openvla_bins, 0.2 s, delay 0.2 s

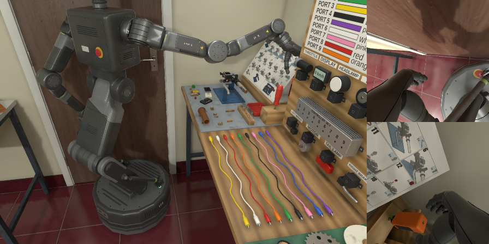R 533 -243 1133, 5 100 6, 99 -6 10, 61, tips 15 9 125, 21 85 126, 4 85 125, -12 86 122, -28 88 109. L -609 130 1579, 39 92 10, 71 -23 -67, 96, tips 15 12 123, 21 -106 124, 4 -106 125, -13 -107 122, -28 -104 102. Base. Camera 1484, 0 -84 -54

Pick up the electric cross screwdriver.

128 128 128 128 128 128 163 128 128 128 128 128 128 128 128 128 128 128 128 128 128 128 128 128 128 128 128 128 255 128 128 128 128 128 128 128 128 128 128 128 128 128 128 128 128 128 128
